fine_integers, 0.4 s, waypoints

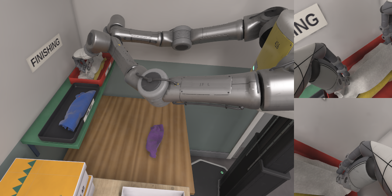R 938 -136 407, 19 0 -98, 98 2 19, 0, tips 18 46 133, 24 62 136, 6 61 135, -11 56 131. L 894 23 408, 10 -20 -97, -99 -6 -9, 0, tips 18 -45 134, 24 -60 136, 7 -60 135, -11 -54 132. Base. Camera 363 647 885, 22 -71 -66, -94 -33 4
93817,-13568,40687,21050,21383,2042,0,1787,4584,13298,2445,6203,13555,640,6100,13533,-1124,5605,13150,89362,2342,40757,22135,-20959,3283,0,1762,-4472,13367,2443,-5993,13583,666,-5968,13481,-1132,-5384,13159,0,0,0

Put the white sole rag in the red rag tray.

95682,-12945,39722,20481,20955,3308,0,1892,5910,12786,2358,5356,13193,663,5591,13324,-1126,5601,13151,91051,3026,39840,22274,-21199,3728,0,1858,-5938,12751,2264,-4920,13176,640,-5492,13279,-1133,-5378,13160,1,3,0
